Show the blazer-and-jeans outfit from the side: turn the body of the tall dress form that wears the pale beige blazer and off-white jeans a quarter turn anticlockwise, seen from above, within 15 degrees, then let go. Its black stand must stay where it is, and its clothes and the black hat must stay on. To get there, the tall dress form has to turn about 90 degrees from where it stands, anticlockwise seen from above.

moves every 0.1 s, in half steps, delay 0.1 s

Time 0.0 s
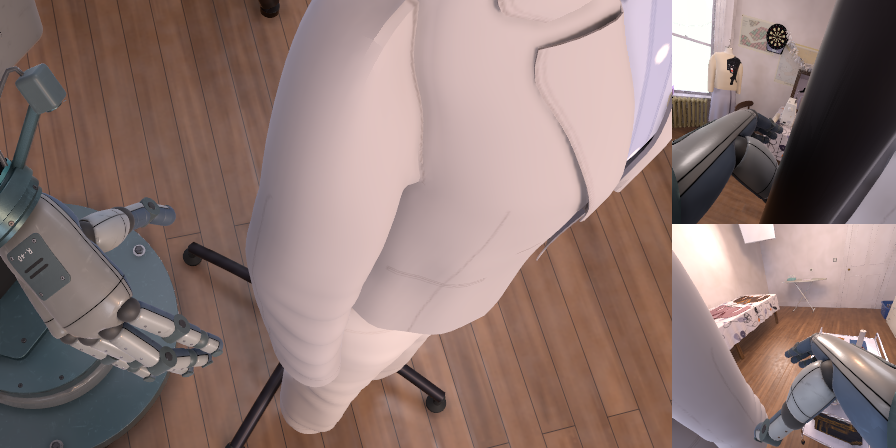C566 R494668309566570525537499407093t515490622i521603619m504605623r487605619l472601598e386643266 L559650419566554448432515428093t515510622i521397619m504395623r487394619l472398598e482690481

hold
Rt507504501i500503499m500501500
Rt534523501i501509496m500510498r500504498
Rt556553489i503523487m500522492r498514493l497504497
Rt551578469i505529479m500531485r497523486l494509493
Rt514586455i504526478m501534477r496528478l491515487
Rt484565462r497520483l492514485
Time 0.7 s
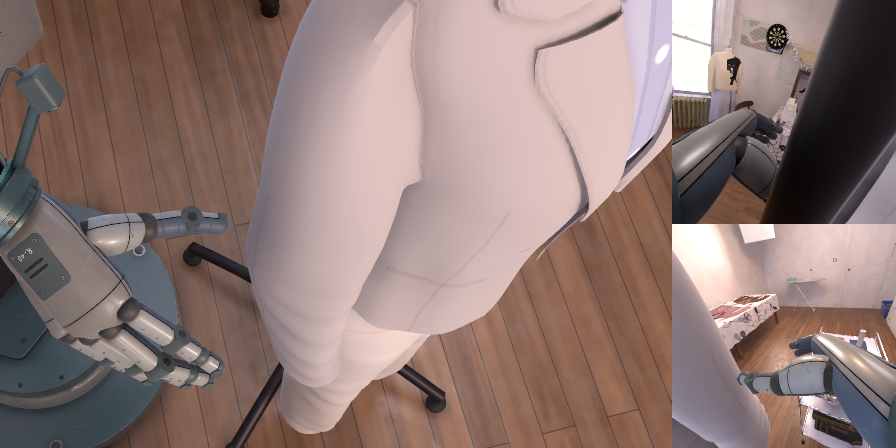C566 R494668309566570525537499407073t573539612i524626607m504627615r486619613l469606596e386643266 L559650419566554448432515428093t515510622i521397619m504395623r487394619l472398598e482690481

Rt476534481m500510490
Rm500503496r499505494l498503495
Rt493504499l499501499
R498502504500500502500 L498500504
R496504510502500506500r500501499 L496500512
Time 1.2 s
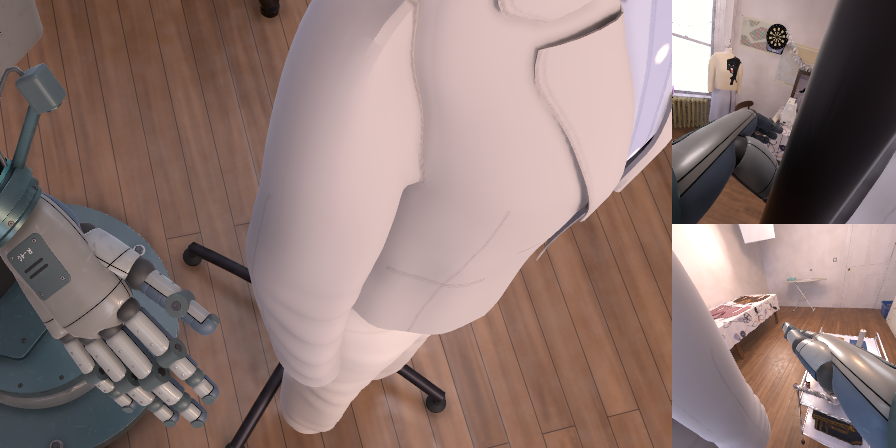C566 R494668309566570525537499407027t557603575i526640592m504649597r483640593l461620581e386643266 L559650419566554448432515428093t515510622i521397619m504395623r487394619l472398598e482690481

R494510524502500512500t499501499 L494502526e482514506
R492516538504500520500 L492502542e472520508
R486526556506500528500t501500499 L490504558e470536504
R485538574508498532500 L493506570
R485546582508494530500 L497510576
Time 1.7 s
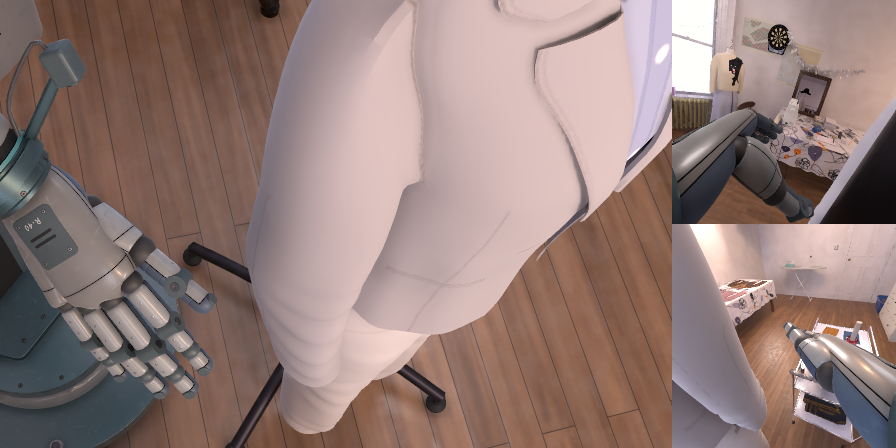C566 R491673317556578528536508407026t556604574i526640592m504650597r483642592l460620582e392637269 L558651428566554448432515428093t515510622i521397619m504395623r487394619l472398598e477695483

R485550582508492528500t499500500 L501514576
R487552578508490524500 L503514568
R489556578508488518500 L504514558
R493558576508486512500 L506512542e478514500
R495562576508486510500 L506508528e480504504
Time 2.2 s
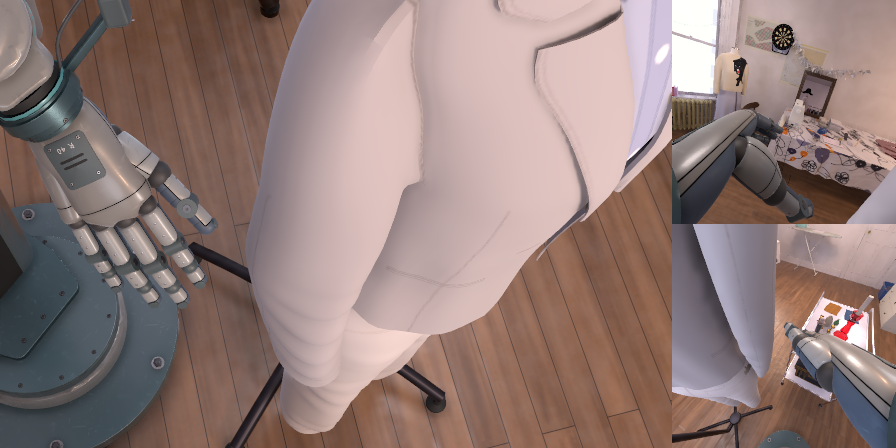C566 R486687340534587537539523411026t555604574i526640592m504650597r483641592l460620582e409630276 L557654446566554448432515429093t515510622i521397619m504395623r487394619l472398598e469706481

R497564574508484506500 L502504514e488500504
R499566570508484500500
R503568568506482496500 L500500500
R505572568506482492500
R511576566508482488500
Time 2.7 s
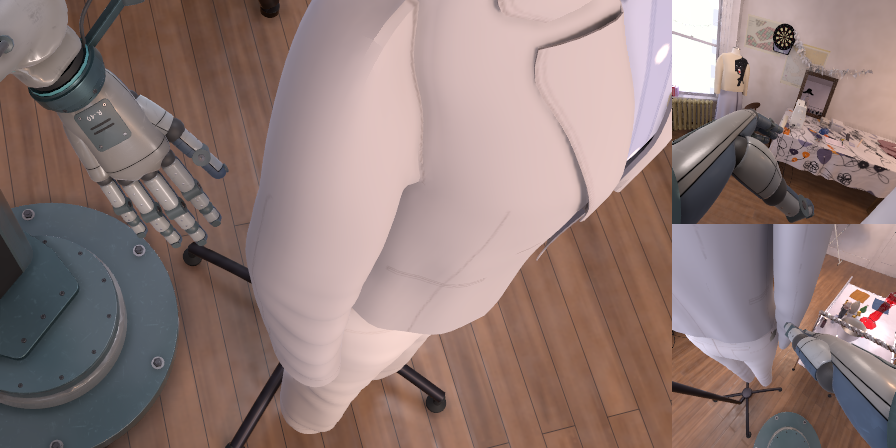C566 R486704360524585547551530419026t555604574i526640592m504650597r483641592l460620582e428633282 L558655450566554448432515428093t515510622i521397619m504395623r487394619l472398598e467706482

R515576562508480484500
R516580558506480478500e568538541
R520580552506480472500e566542547
R524576546506482468500e562544551 L500500500
R528570538506484466500
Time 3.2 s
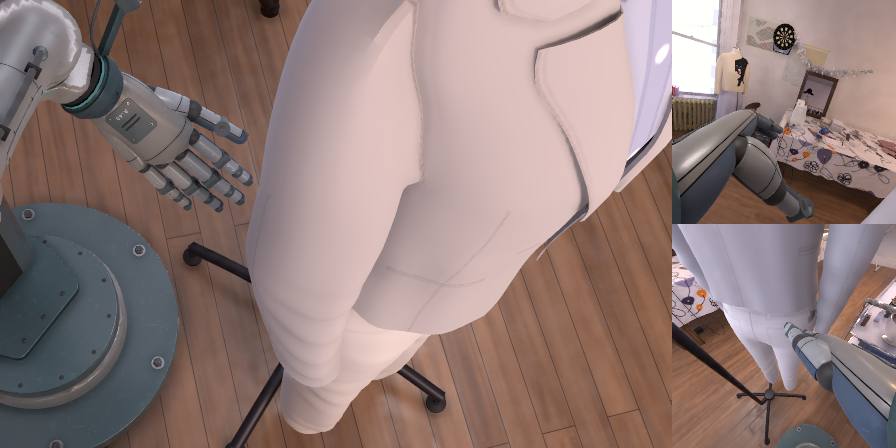C566 R490725377528578556569524432026t555604574i526640592m504650597r483641592l460620582e447642293 L558655450566554448432515428093t515510622i521397619m504395623r487394619l472398598e467706482

R530564530506486464500
R530558522504488462500
R528548516504490466500
R526538510504492470500
R520526504502496476500
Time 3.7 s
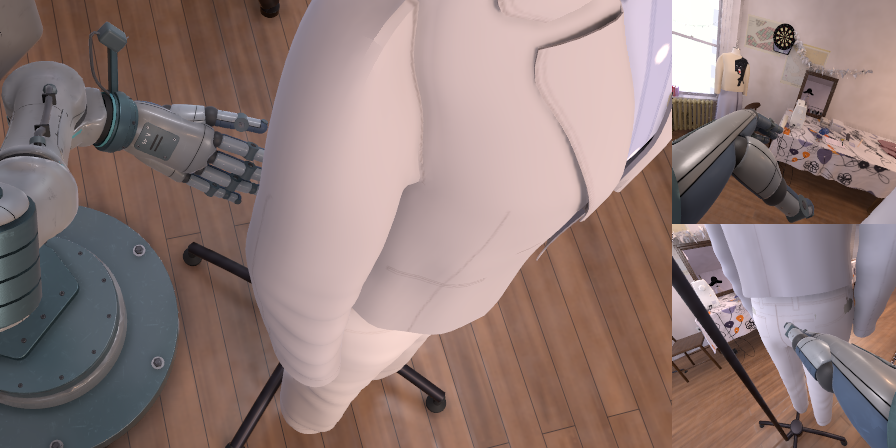C566 R497741386542564564582503443026t555604574i526640592m505650597r483641592l460620582e459654308 L558655450566554448432515428093t515510622i521397619m504395623r487394619l472398598e467706482

R512516502502498484500e512530512
R506510502e506524498
R504504500500500498500e502512496
hold
hold
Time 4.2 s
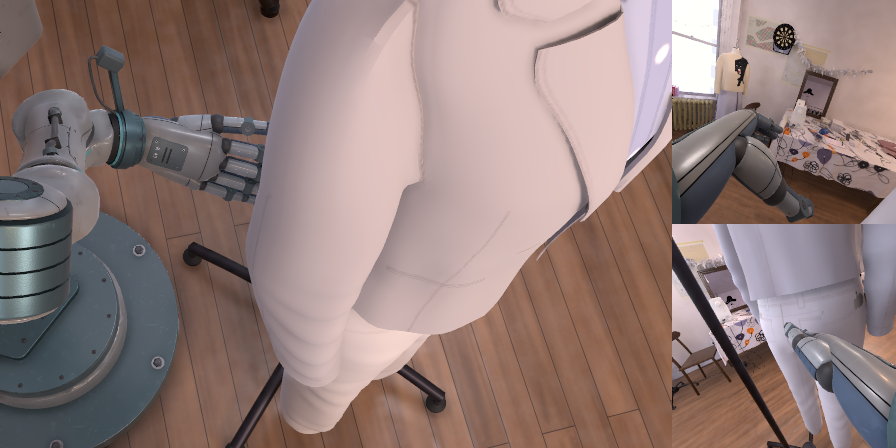C566 R501745387548557566584493445026t555604574i526640592m504650597r483641592l460620582e462660311 L558655450566554448432515428093t515510622i521397619m504395623r487394619l472398598e466706482

R500500498
R504500494
R508500490
R514500486
R516502482
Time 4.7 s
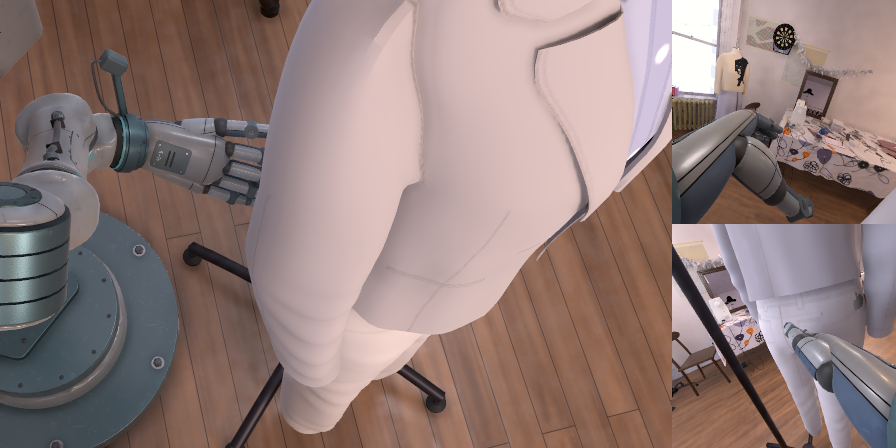C566 R502745385548557566583493445026t555604574i526640592m504650597r483641592l460620582e462660310 L558655450566554448432515428093t515510622i521397619m504395623r487394619l472398598e466706482

R516502480
R514502480
R508500478
R502500472500500500500
R500500462500498500500m498503497
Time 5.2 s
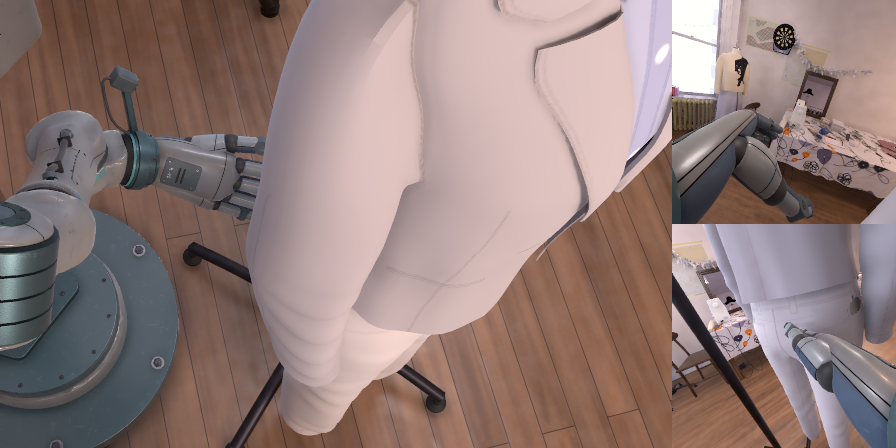C566 R505746380548557566584493446024t555604574i526640592m507646601r483641592l460620582e460659306 L558655451566554448432515428093t515510622i521397619m504395623r487394619l472398598e466706482

R500502452502496500500m496506494
R502502442502496500500m494509490
R503502434502496500500m495511487
R511502432502498500500m492513485
R517502432504498500500m493514484
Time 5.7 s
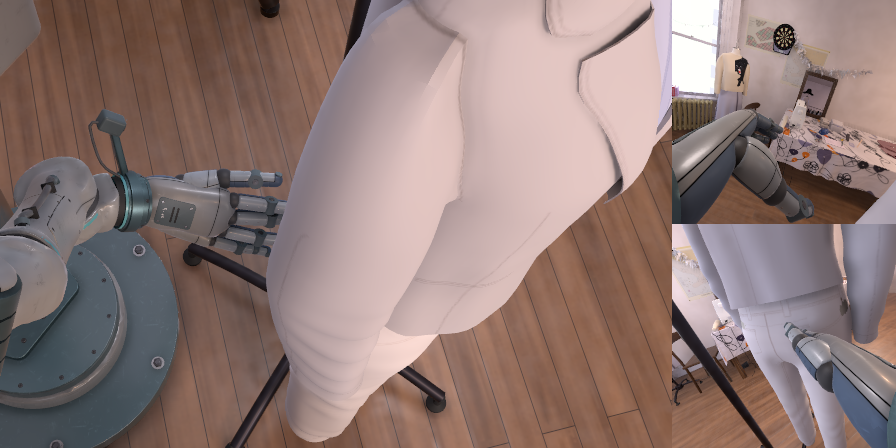C566 R503745369545557569587492451021t555604574i526640592m509640607r483641593l460620582e455657296 L558655451566554448432515428093t515510622i521397619m504395623r487394619l472398598e466706482

R525502436504496500500m493514483
R529502438502494502500m492513483
R536502442502494502500m494511485
R536502446502492500500m497508488
R536500450502492500500m498505491
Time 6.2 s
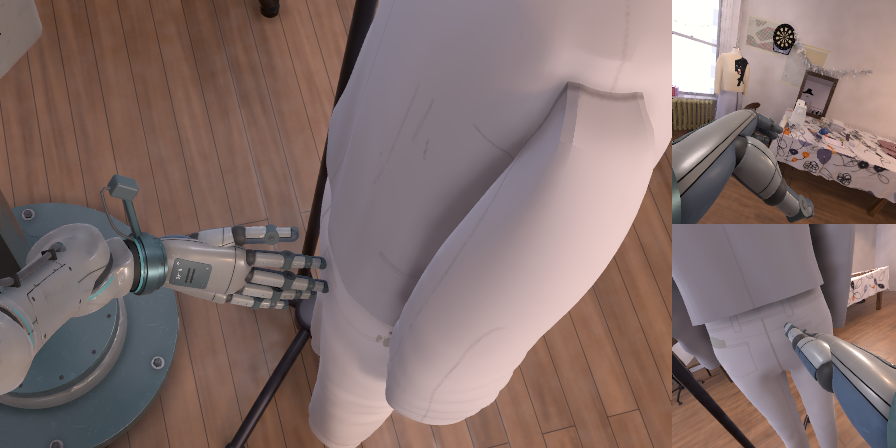C566 R508746353542555572588493454028t555604574i526640592m499653592r483641593l460620582e447655285 L558655450566554448432515428093t515510622i521397619m504395623r487394619l472398598e466706482

R540498452502492500500m502503496
R544498456502492500500m503500499
R550502462502492500500i501503496m505496507
R550502468502492500500i501503495m504494509
R548500474502492502500i501502496
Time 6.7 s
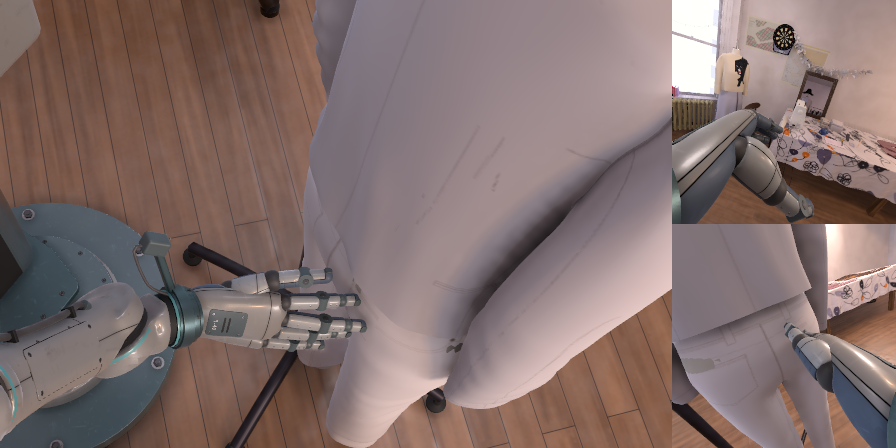C566 R518746342539554575591492459028t555604574i526639594m503654591r483641593l460620582e441657278 L558655450566554448432515428093t515510622i521397619m504395623r487394619l472398598e466706482

R540500482i502502496m501497505
R530500488500494502500
R522500492i501500500
R520500494500496500500i501499502
R514500498m500501499
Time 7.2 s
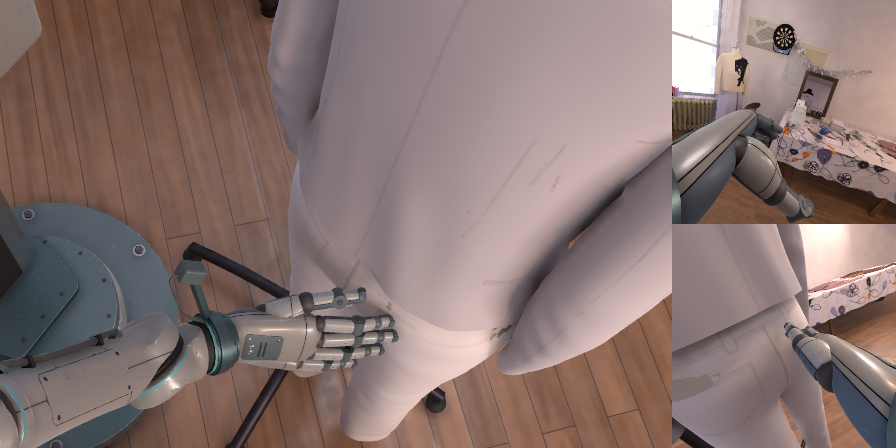C566 R525745337536553577592492462026t555604574i526640591m504650597r483641593l460620582e440660277 L558655450566554448432515428093t515510622i521397619m504395623r487394619l472398598e466706482

R512500500i502500501
Ri502501499
hold
hold
hold
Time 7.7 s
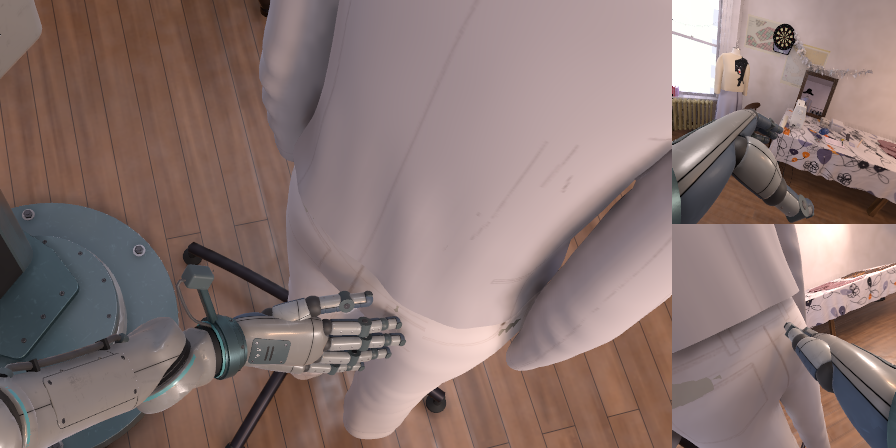C566 R527746336536553577592492463027t555604574i527640592m504651596r483641593l460620582e440661276 L558655450566554448432515428093t515510622i521397619m504395623r487394619l472398598e466706482

hold
hold
hold
Ri501500500
hold
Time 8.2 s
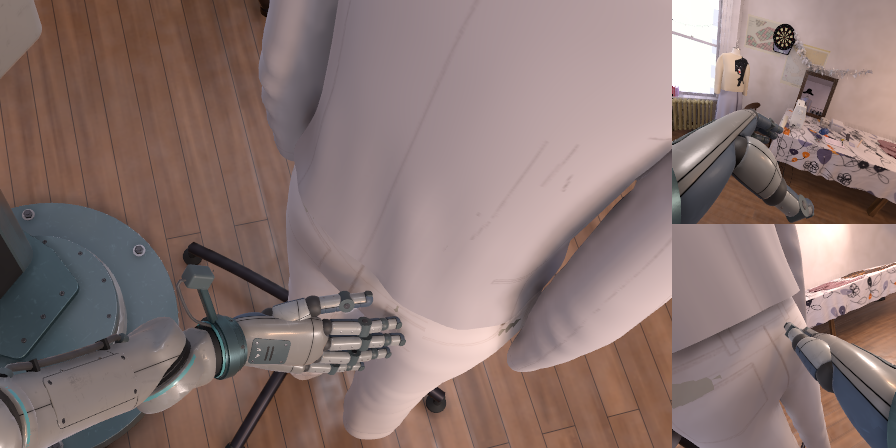C566 R527746336535553577592492463027t555604574i527640592m504651596r483641593l460620582e441661276 L558655450566554448432515428093t515510622i521397619m504395623r487394619l472398598e466706482

R500500502
R490500498
R474498490
R452498480i500500501
R430498475i499500501
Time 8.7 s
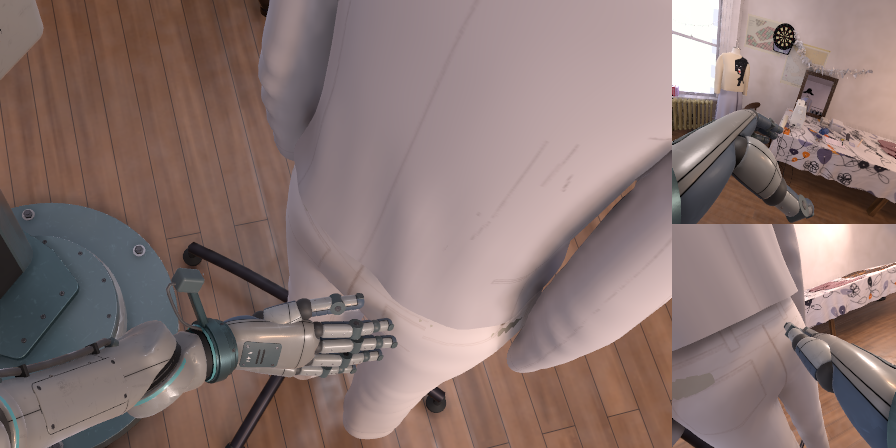C566 R523745335535554577593492463027t555604574i528640592m504651596r483641593l460620582e439660275 L558656451566554448432515428093t515510622i521397619m504395623r487394619l472398598e466706482

R414494473
R404494473
R400494477i500501499
R406494481502498500500
R416494485e416500473
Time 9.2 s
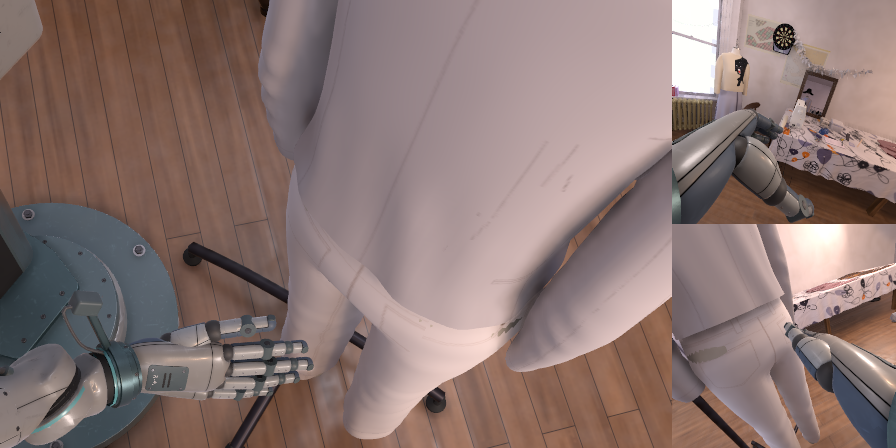C566 R499744328535554577593492463027t555604574i527641592m504651596r483641593l460620582e421657265 L558655450566554448432515428093t515510622i521397619m504395623r487394619l472398598e466706482

R434494491e428500481
R456496494
R478498496
R492502498
hold
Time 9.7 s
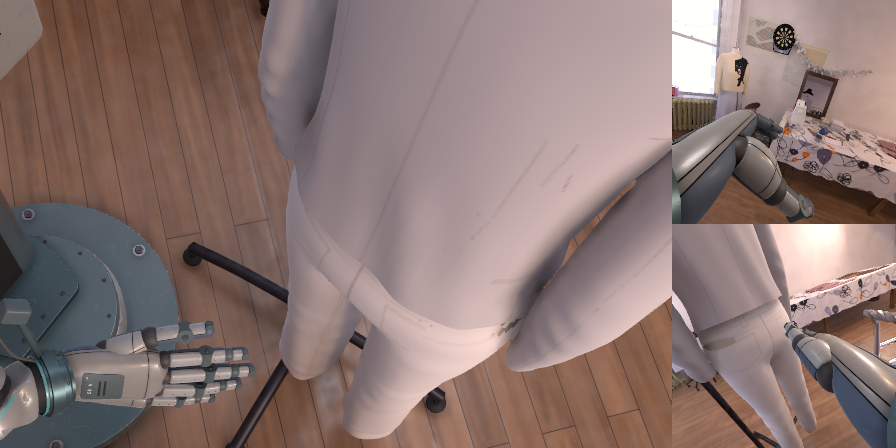C566 R486743325535553577593492464027t555604574i527641591m504651596r483641593l460620582e405656261 L558655451566554448432515428093t515510622i521397619m504395623r487394619l472398598e467707482

R500500500
hold
hold
hold
hold
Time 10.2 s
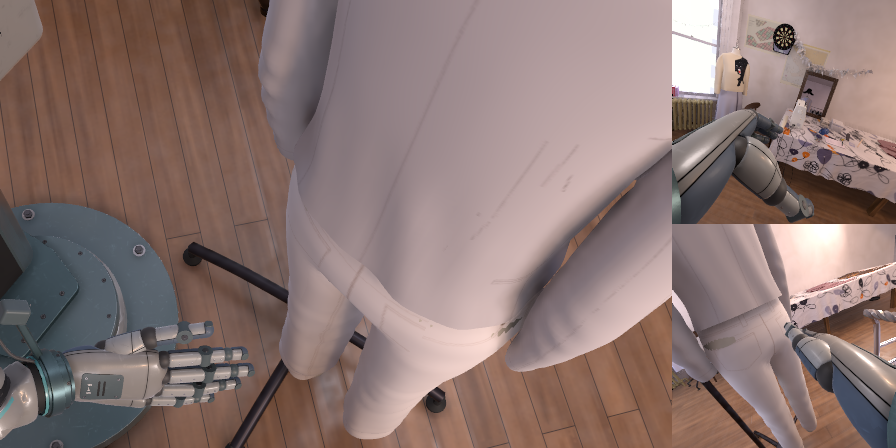C566 R486743325534553577593493464027t555604574i527641591m504651596r483641593l460620582e405656261 L558655450566554448432515428093t515510622i521397619m504395623r487394619l472398598e467707482

hold
hold
hold
hold
hold
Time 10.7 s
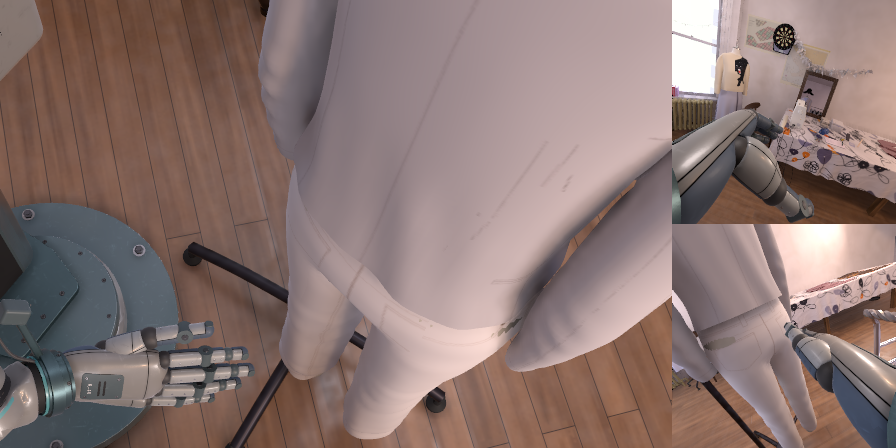C566 R486743325534553577593493464027t555604574i527641591m504651596r483641593l460620582e405656261 L558655450566554448432515428093t515510622i521397619m504395623r487394619l472398598e467707482

done
